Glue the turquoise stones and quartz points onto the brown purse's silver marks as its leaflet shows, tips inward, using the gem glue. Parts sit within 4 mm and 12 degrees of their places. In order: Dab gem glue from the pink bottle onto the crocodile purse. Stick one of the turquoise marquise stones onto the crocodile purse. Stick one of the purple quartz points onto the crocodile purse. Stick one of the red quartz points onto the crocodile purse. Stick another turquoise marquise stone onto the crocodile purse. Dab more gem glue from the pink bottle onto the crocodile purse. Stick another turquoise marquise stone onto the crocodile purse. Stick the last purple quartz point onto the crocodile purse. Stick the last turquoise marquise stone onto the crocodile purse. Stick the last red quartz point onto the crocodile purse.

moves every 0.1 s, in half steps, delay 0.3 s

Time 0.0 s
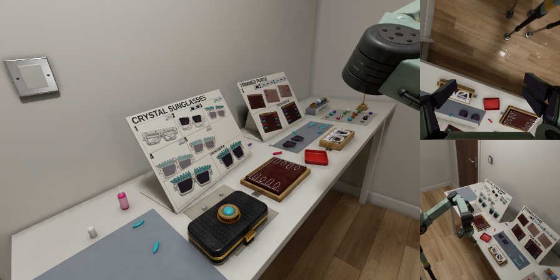C523 R647543400500600500458500409120e575507350

hold
B502498502
B507493509
B515486518
B523478527
B529472534
B534468541
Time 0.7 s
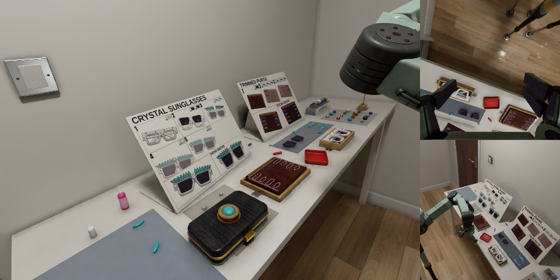C523 R644543402500600500459500409120e574507351

B538466545
B541463548
B542461550
B542462550
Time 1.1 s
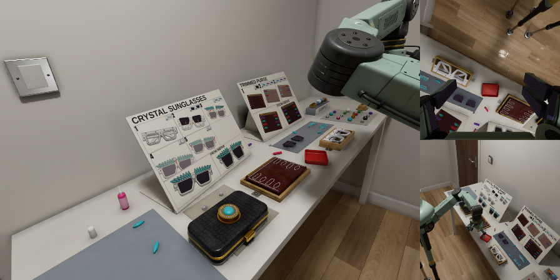C523 R623543413500600500469500405120e560507355

B541463548
B537466544
B531471537
B526476532
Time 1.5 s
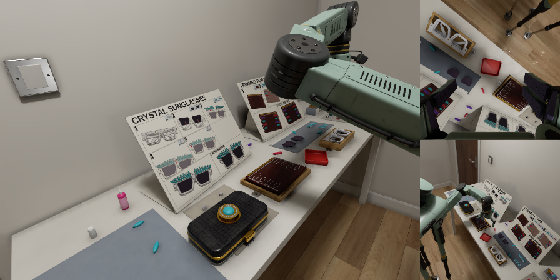C523 R593543424500600500484500401120e540507357

B519482524
B511489514
hold
hold
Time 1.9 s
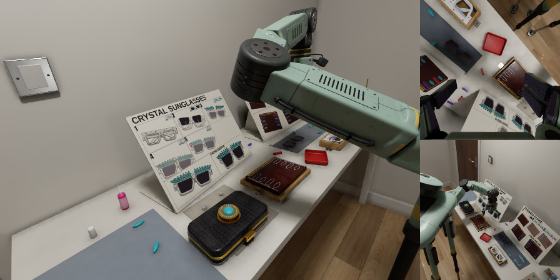C523 R569543430500600500494500400120e523507357

hold
hold
hold
R477508480500488500500
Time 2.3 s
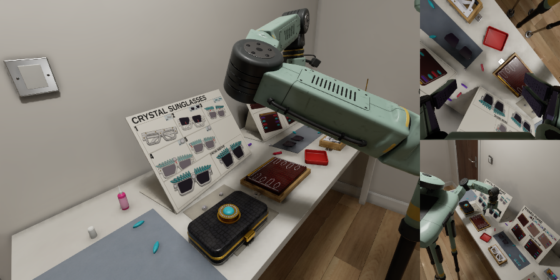C523 R566543430500600500496500400120e519507357

R452518459502474499500
R426528438502460499500
R415534427502452499460
R410536420502448499460
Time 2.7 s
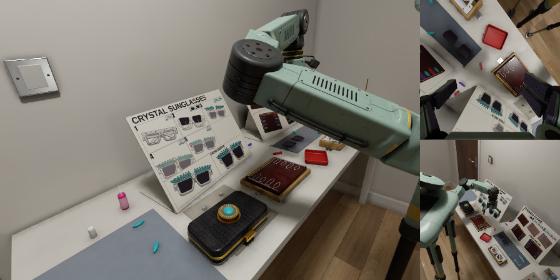C523 R563544427500600500502500400120e519507355

R406536418502448499460
R406536418502448499460
R404538419503448500460
R408536421504450499460
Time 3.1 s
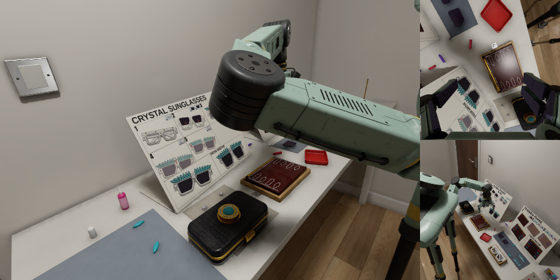C523 R545551412501600502536502407115e512511332

R404536419504450499460
R405534424509454498466
R401534425510456497500
R397526437515460496500
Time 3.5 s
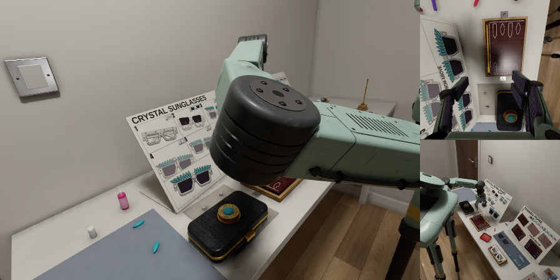C523 R525559395500600506568504427080e512517307

R390518447518462497500
R381512452522462496500
R379508459525464494500
R378506464531468494500
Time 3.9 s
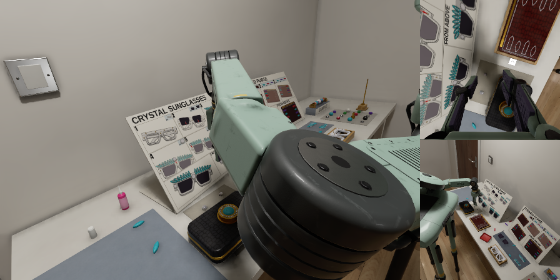C523 R503565380500599515588507453051e517526286

R375506464535472494500
R378506464540478493500
R378506464545480494500
R378506464548480494500
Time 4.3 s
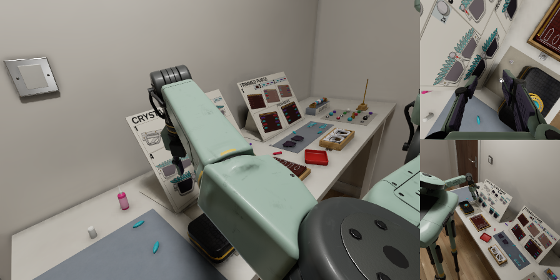C523 R477567371499594535597509478051e521536276

R376504465550480493500
R382508469550482493500
R390518473548484494500
R415540487545488496500
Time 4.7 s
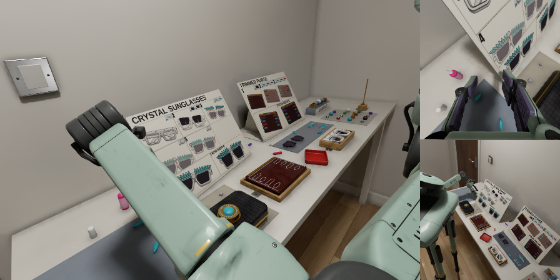C523 R452569363497578563600507496051e522550274

R439558499539490498500
R465562506527494500500
R483554510518496501500
R494530509510498503500
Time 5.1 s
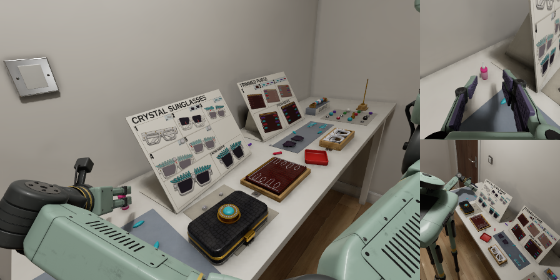C523 R431575357494553585600500507051e519562281

R499510506504500502500
hold
hold
R498512521500500500490
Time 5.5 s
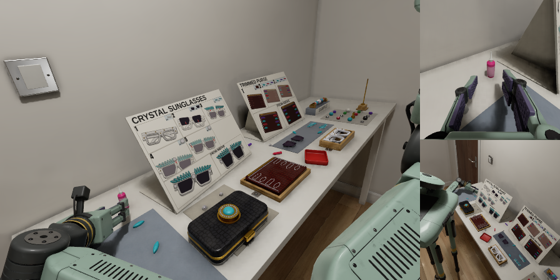C523 R427584359492542590600500509051e520572285

R498522541
R498524554
R496518555
R497512550
